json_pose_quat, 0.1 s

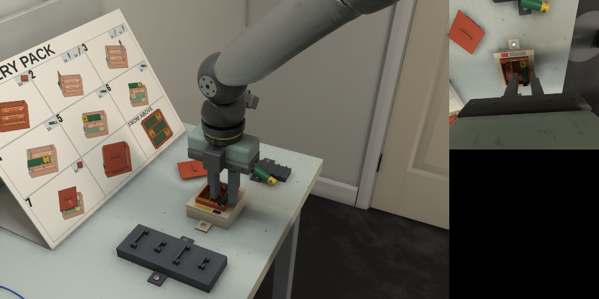R 559 -1 851, 0 0 -100, -100 0 0, 24. Camera 272 576 1387, 37 -74 -57, -90 -44 0
{"arm": {"position": [0.559, -0.001, 0.851], "rotation": [0.001, 0.707, -0.707, -0.001], "gripper": 0.024}}

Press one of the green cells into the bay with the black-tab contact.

{}
